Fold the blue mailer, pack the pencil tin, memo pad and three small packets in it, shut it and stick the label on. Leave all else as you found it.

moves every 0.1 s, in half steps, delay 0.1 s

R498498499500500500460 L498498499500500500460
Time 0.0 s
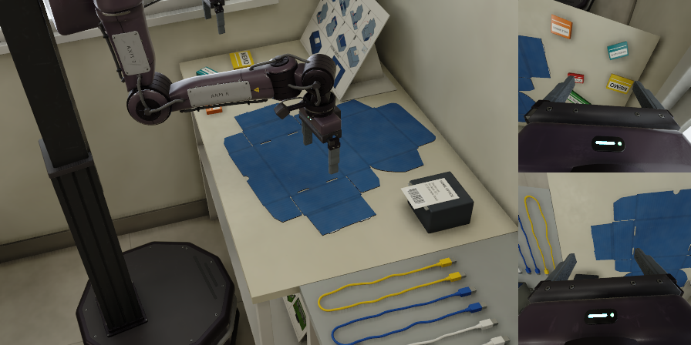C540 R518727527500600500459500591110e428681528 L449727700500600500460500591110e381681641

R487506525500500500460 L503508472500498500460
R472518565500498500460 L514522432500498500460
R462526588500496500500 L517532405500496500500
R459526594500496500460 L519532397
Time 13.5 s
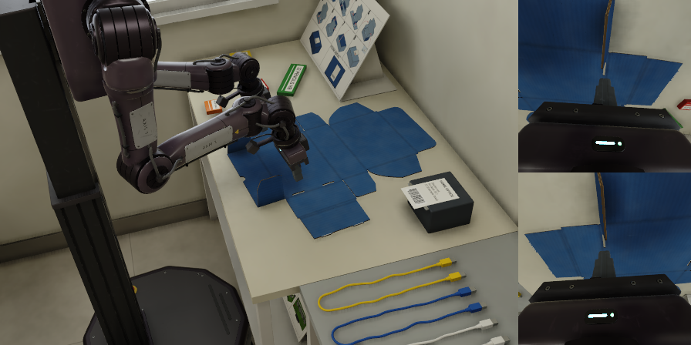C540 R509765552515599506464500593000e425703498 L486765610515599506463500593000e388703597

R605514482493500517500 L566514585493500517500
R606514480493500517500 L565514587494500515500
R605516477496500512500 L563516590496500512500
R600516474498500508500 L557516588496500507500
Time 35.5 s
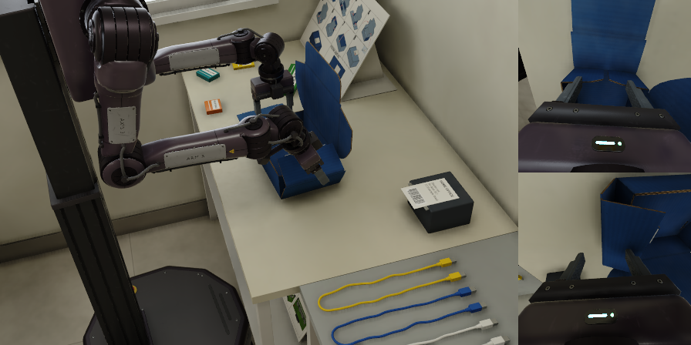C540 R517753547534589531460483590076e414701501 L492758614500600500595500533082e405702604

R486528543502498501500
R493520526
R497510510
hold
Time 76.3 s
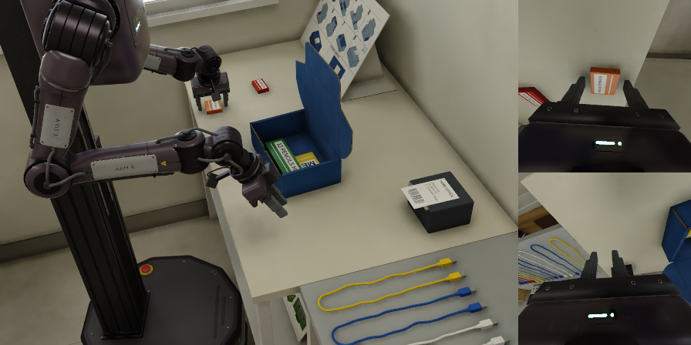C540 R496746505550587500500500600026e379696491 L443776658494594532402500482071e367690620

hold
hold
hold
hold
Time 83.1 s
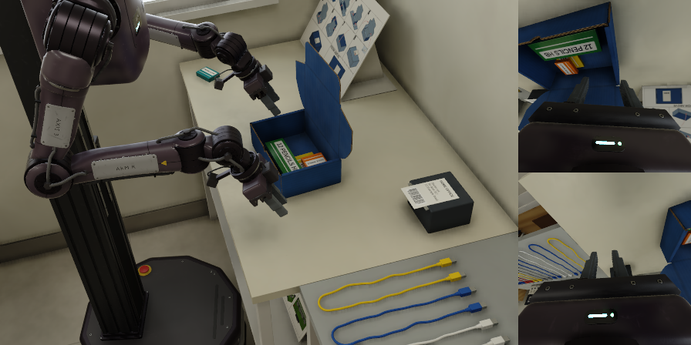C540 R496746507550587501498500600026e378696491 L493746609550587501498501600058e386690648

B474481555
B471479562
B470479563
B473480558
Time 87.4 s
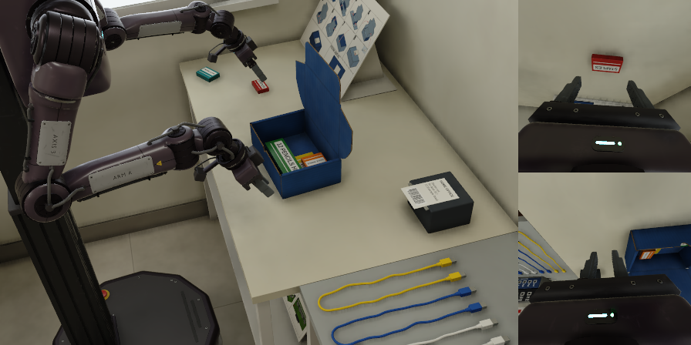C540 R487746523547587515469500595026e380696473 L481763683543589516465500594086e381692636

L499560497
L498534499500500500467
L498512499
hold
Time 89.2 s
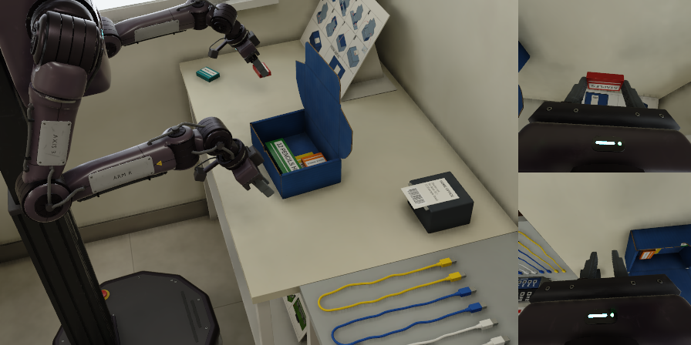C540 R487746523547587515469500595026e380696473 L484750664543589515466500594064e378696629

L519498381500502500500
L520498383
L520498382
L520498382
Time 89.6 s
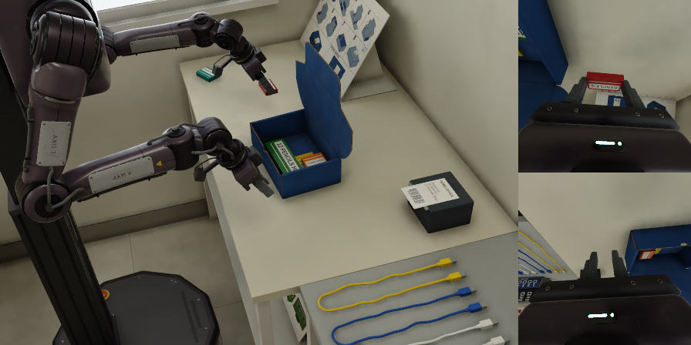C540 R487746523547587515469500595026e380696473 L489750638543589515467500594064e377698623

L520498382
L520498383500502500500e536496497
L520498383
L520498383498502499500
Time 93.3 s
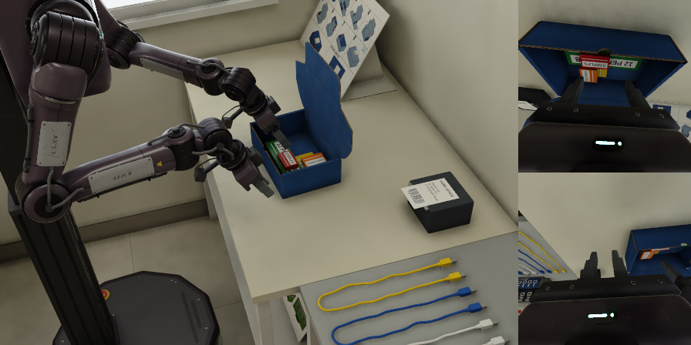C540 R487746523547587516469500595026e380696473 L496752584544589514468500595084e391697619

L447494608498490504500
L446498609498490504500
L446500609498490504500
L446500609498488504500
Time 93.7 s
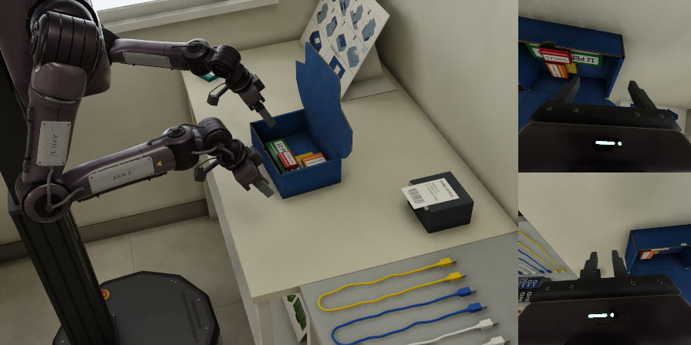C540 R487746523547587515469500595026e380696473 L485750607540590515462501593091e375699622

L446500609498488504500
L447500608498488504500
L447498608500488504500
L446498609500488504500e487504482
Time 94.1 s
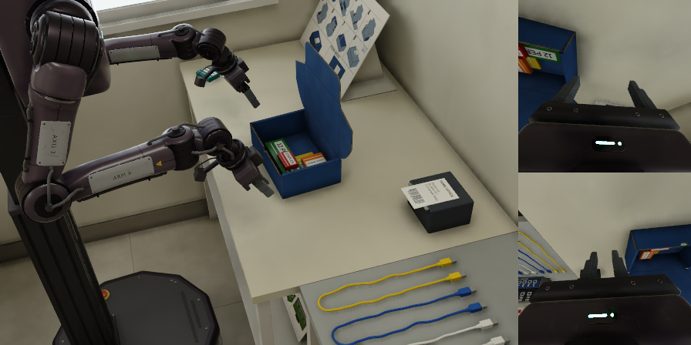C540 R487746523547587515469500595026e380696473 L473750631537591517454502589091e363700617

L446500609498488504500e497504485
L446500609498488504500e505504487
L447498608501488503500e508502493
L447498608502488501500e509500505
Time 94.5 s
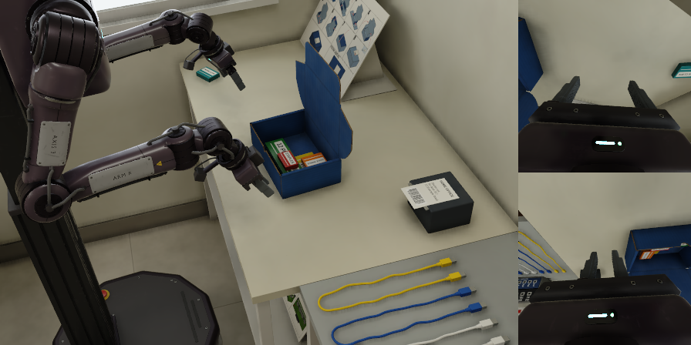C540 R487746523547587515469500595026e380696473 L461750655533593518447502585091e362701613

L445500607502488501500
L446498609502488501500
L446496609501488503500
L447500608500488504500
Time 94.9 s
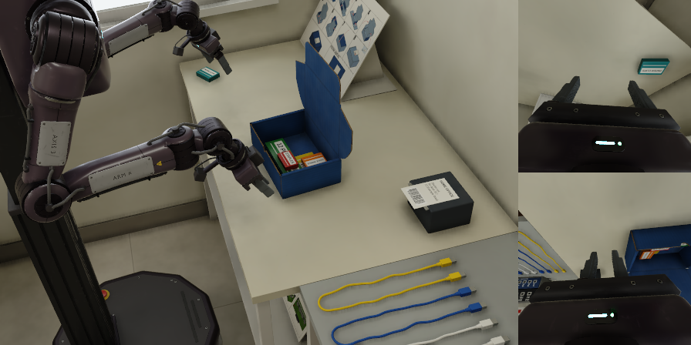C540 R487746523547587515469500595026e380696473 L450751679531593522440501580091e364701615

L451508601497488505500
L453520591497488505500
L465536565498492504500
L476548540499496502500
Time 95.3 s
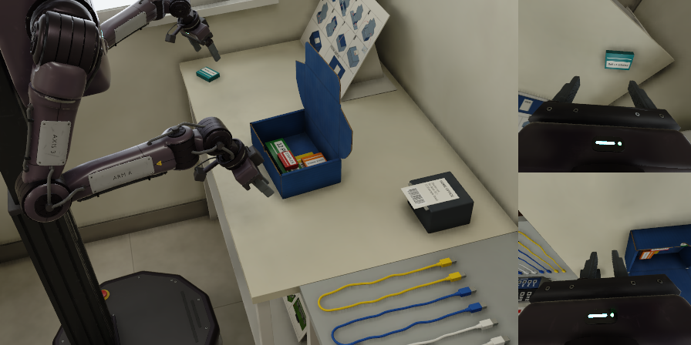C540 R487746523547587515469500595026e380696473 L439753702525594522433501574091e368698625

L489542517
L496528503
L500512496
L500502496
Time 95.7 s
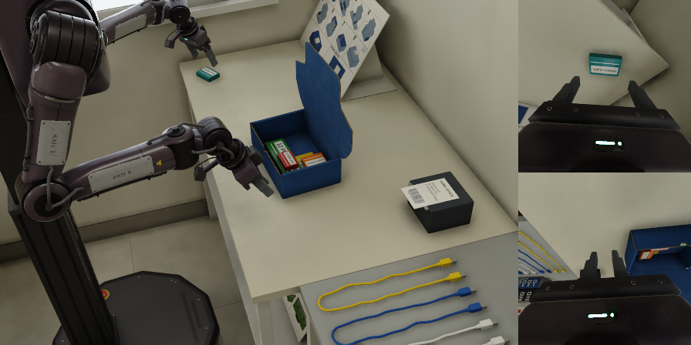C540 R487746523547587515469500595026e380696473 L436762708524595522432501573091e367696630

L499498497
hold
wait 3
L500496496
hold
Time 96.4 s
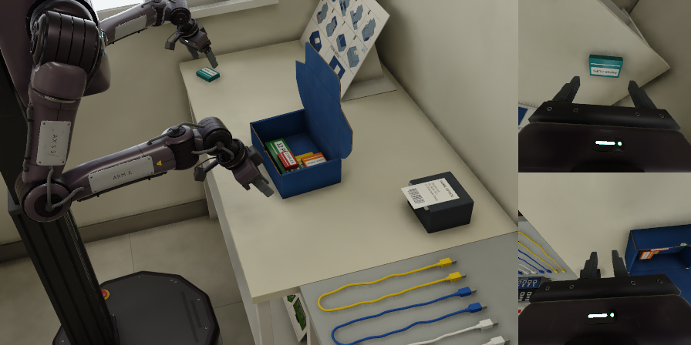C540 R487746523547587515469500595026e380696473 L436763707524595522432501573091e367696630

hold
hold
L499536497
L500568500
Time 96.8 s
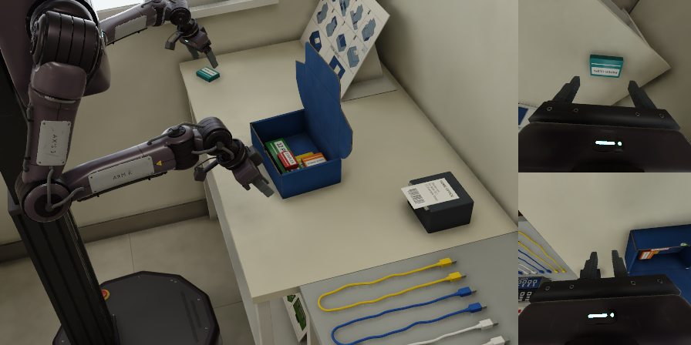C540 R487746523547587515469500595026e380696473 L436764707524594522431501573091e367696630

L500560500
L500534500502500501467
L499514497
hold
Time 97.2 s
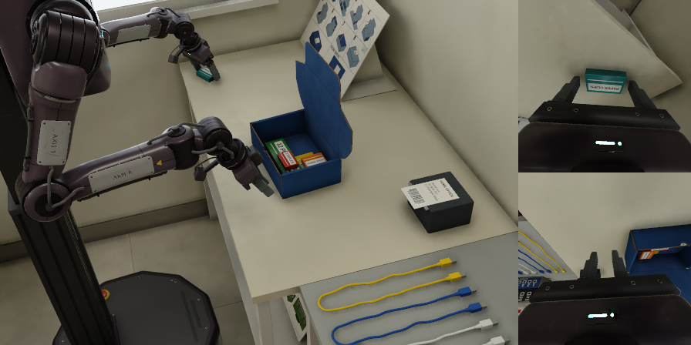C540 R487746523547587515469500595026e380696473 L436776707523595522431500573091e368695632

hold
hold
L499498497
hold
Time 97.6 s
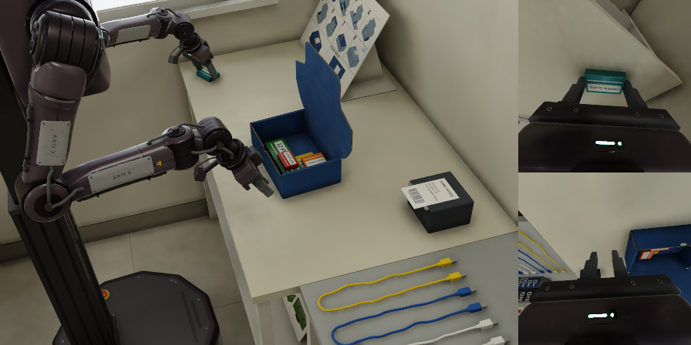C540 R487746523547587515469500595026e380696473 L436775707524595522431500573069e368695632

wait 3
L500446496
L503396490
L511390476501502498500
L523412458501506498500
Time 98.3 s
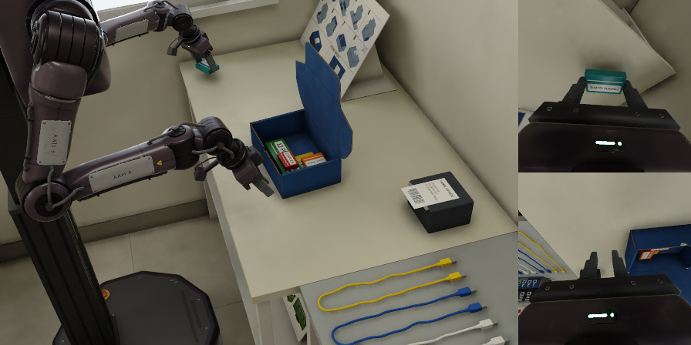C540 R487746523547587515469500595026e380696473 L437765707524594522432500573069e367696630

L539440437503508499500
L552464419504510497500
L559482402505512496500
L563492395505512496500
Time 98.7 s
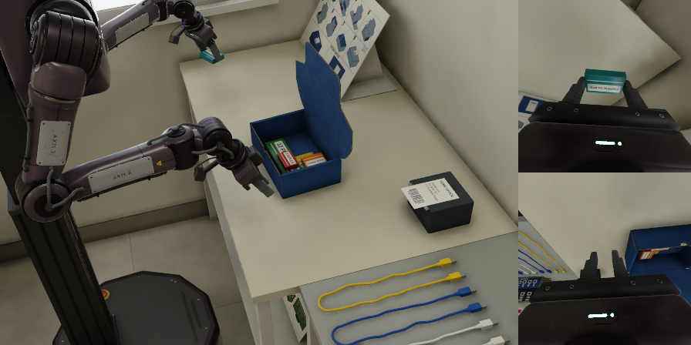C540 R487746523547587515469500595026e380696473 L445751694527594523436499577069e368699622

L566496390502514496500
L566498390499514497500
L568498391498514499500
L567498393498514499500
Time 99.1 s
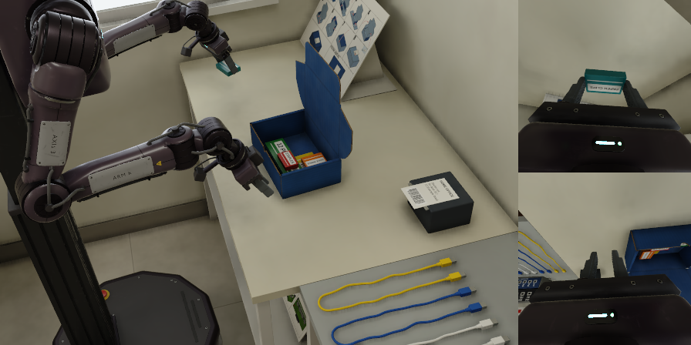C540 R487746523547587515469500595026e380696473 L459750671531593522444499583069e366700616

L567498393498514499500
L567498393498514499500
L565498392498514499500
L565498392498514499500
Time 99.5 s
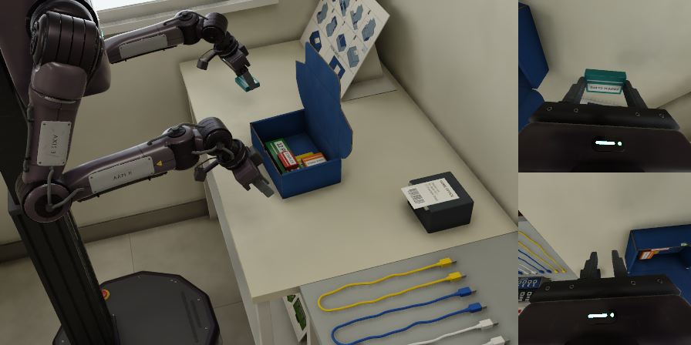C540 R487746523547587515469500595026e380696473 L475750647533593517453500588069e370701616

L565498392499514502500
L567496393498514504500
L567496393497512505500
L567498393497512505500
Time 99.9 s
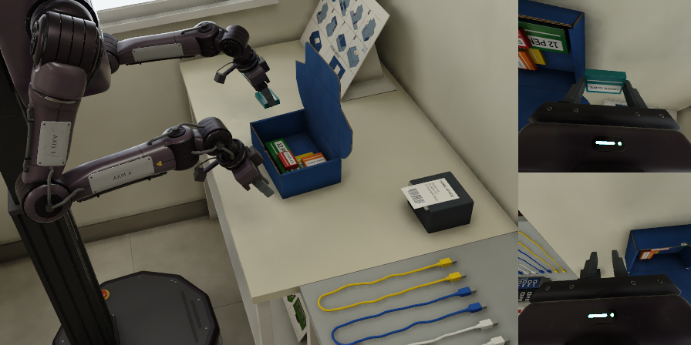C540 R487746523547587515469500595026e380696473 L490750624533594513462500592069e382700616

L567500397498510504500
L563500409
L541500445
L517500482501500498500
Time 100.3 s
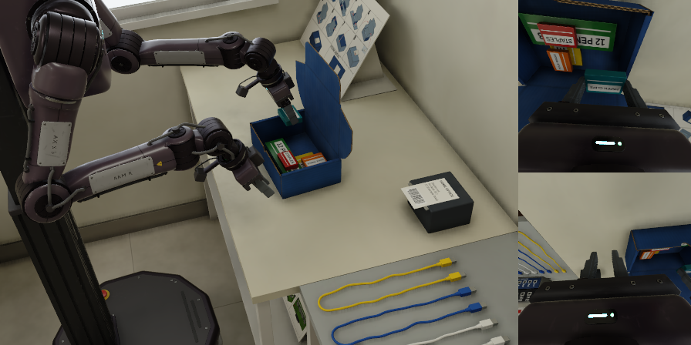C540 R487746523547587515469500595026e380696473 L505751601530595510468500595069e399696611

L503500499
L498500504
hold
hold
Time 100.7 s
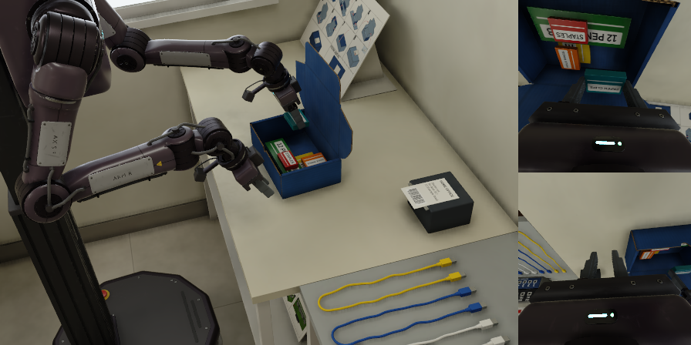C540 R487746523547587515469500595026e380696473 L507751599531594510468500595069e401695610

hold
hold
L496498503
hold
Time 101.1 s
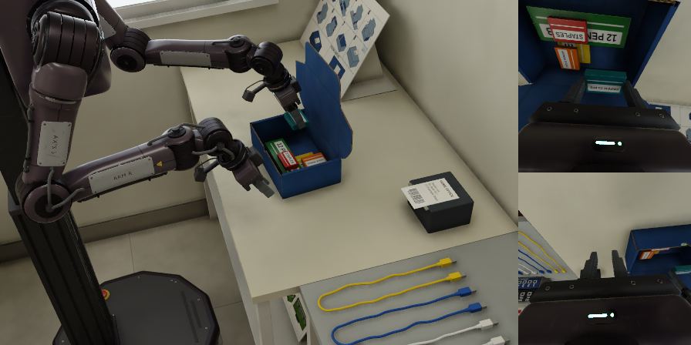C540 R487746523547587515469500595026e380696473 L507751599531594510468500595069e401695610

hold
L497500501
hold
hold
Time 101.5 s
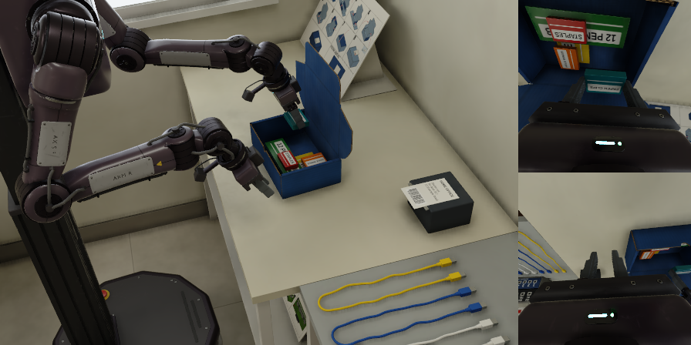C540 R487746523547587515469500595026e380696473 L507751599531594510468500595069e401695610

L504536502e514492508
L510576503
L509590505
L505584503
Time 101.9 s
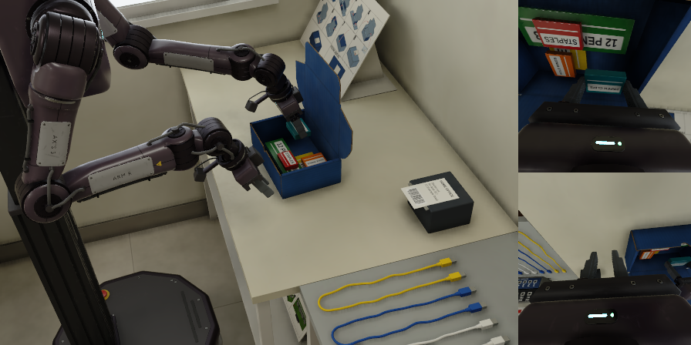C540 R487746523547587515469500595026e380696473 L509762600531595510468500595069e404694611

L502560501
L498534499500500500510
L496514498
hold
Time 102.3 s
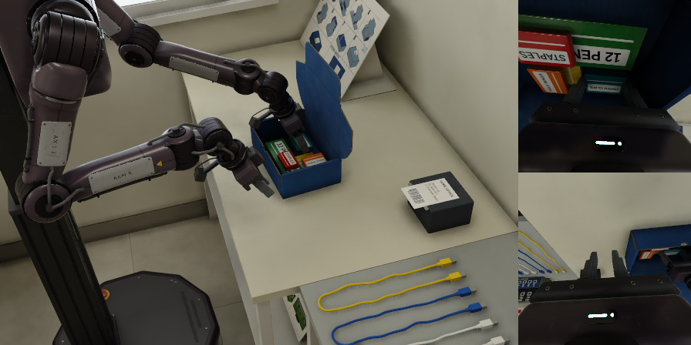C540 R487746523548587515469500595026e380696473 L509773600531595510468500595069e408692609

hold
hold
hold
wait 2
R517486502500500500534 L496456500502502501500
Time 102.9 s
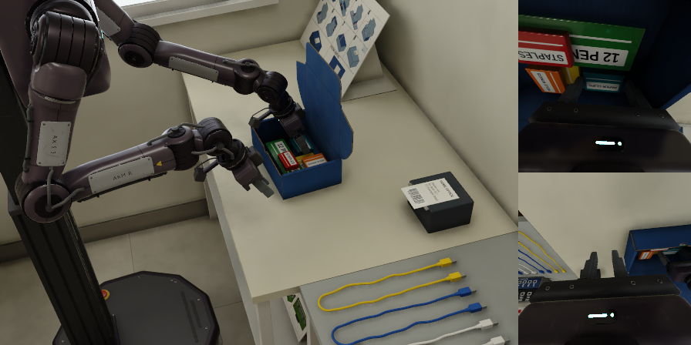C540 R487746523547587515469500595026e380696473 L509774600531595510468501595078e408692609

R541476508498496499500 L497406501503504499482
R576478516492480498500 L498386508506516494500
R603488519487462495500 L491398518508532493500
R616494521481448492500 L488416535512536495500
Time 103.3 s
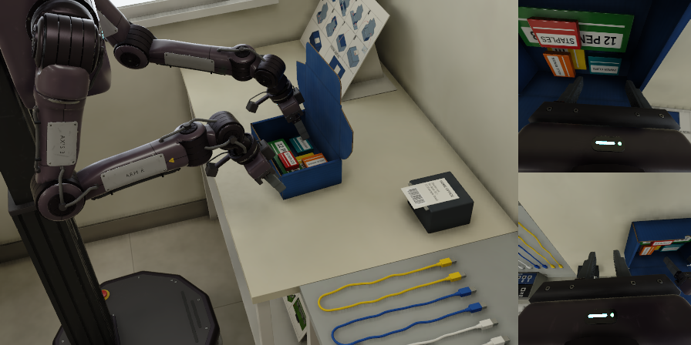C540 R496743525547587516463503593039e388699479 L509758600534594509474500596079e403694612

R617496522481440490500 L485436553511534497500
R616492521481440490500 L477458572511536497500
R605486520482444488500 L471474589512538495500e468498542
R573474512485456490500 L466488602515540492500e465494556
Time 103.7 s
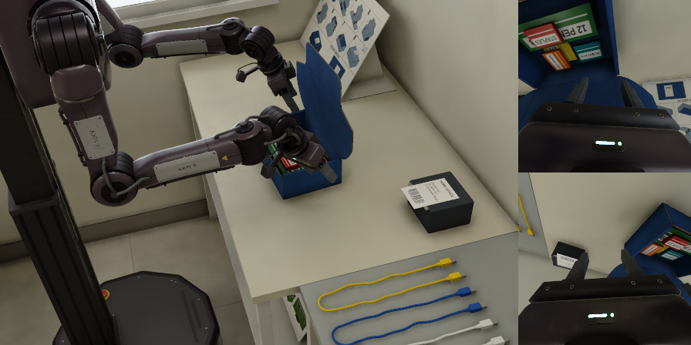C540 R523742530544587523429518568060e413702490 L506744611539592507501492600060e396696617

R542466511490468493500 L464494610516542491500e461488563
R537470524493474492500 L463492607516542491500
R545478538493478492500 L468482598516538491500
R541488533496488495500 L481476565513530493500
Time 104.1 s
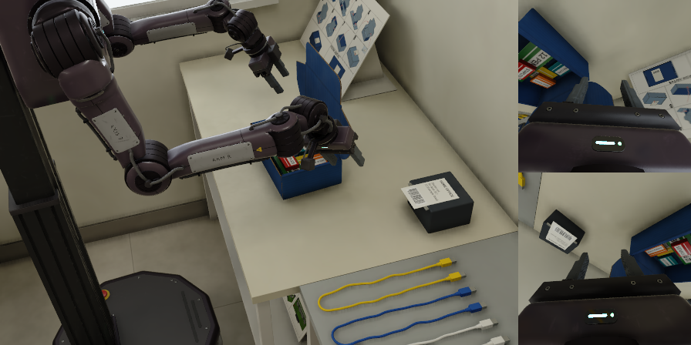C540 R536737534543586528415528543060e429699493 L499742634547588504531479593060e387694631

R527496521 L500472530509520496500
R511500508 L534474505506512497500
L555480495505510498500
R499498497500500500500 L551488493
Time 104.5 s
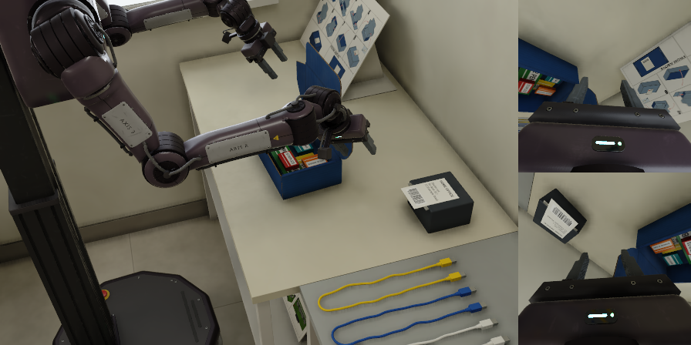C540 R543735540543586529413531538060e436696494 L500737644551586502545471584060e387690637

L534494496
L514496499
L503496499
hold
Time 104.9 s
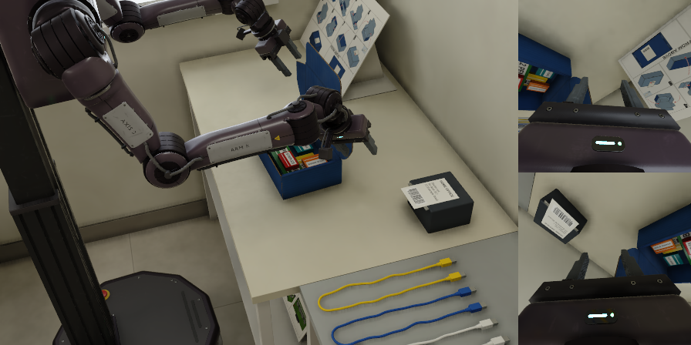C540 R543736539543586528413531538060e437696494 L508735643551586502547470583060e395688637

hold
hold
hold
hold
L497500496
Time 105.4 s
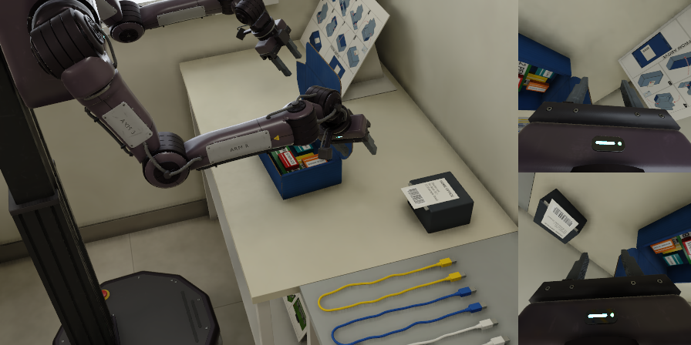C540 R543736539543586528413531538060e437696494 L508735643551586502547470583060e395688637

hold
hold
hold
R487498532 L512498461
R476498562 L524498426
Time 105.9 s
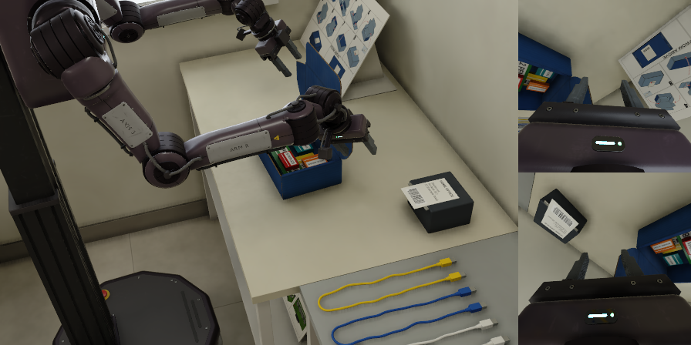C540 R543735539543586528413531538060e437696494 L508736643551586502547470583060e395688637

R477498560 L523496428
R481498540502502501476 L512496448498498499476
R474500518507518504500 L492498464494482499500
R465502502510536507468 L473500479488464501467
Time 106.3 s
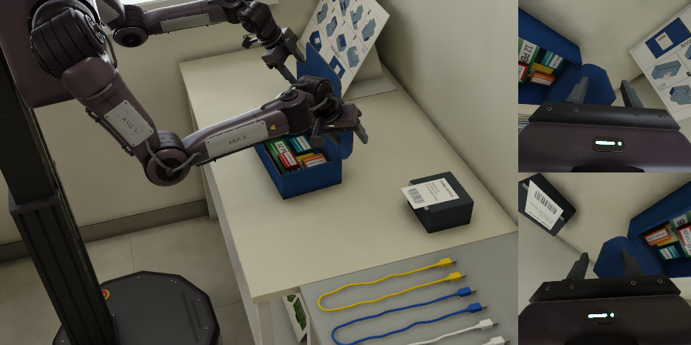C540 R539735551543586529413530539060e436696496 L513736629551586502547470583060e398689632

R458502498513544509500 L464502478484456500500
R455504503515546510468 L466506470483454498472
R455508512516550509500 L472508464483450498500
R461508513514554508490 L476508464483446498490
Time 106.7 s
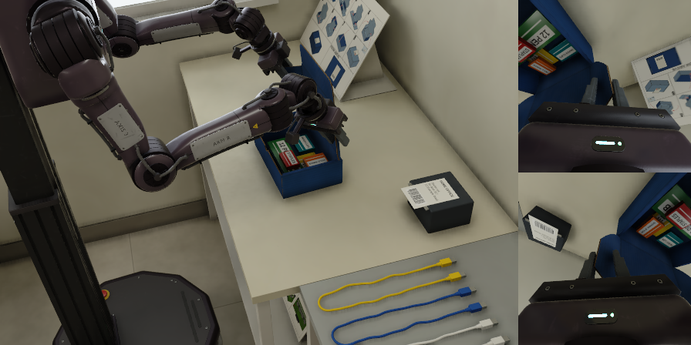C540 R530736551545586523427520566023e428699495 L506736624550586508519480596020e392694626

R465508520514552508490 L483508459482448495500
R469508520515550506493 L488508467484450496494
R474506523516550504495 L494506465485450494495
R481506519512546502500 L496506473487452495500
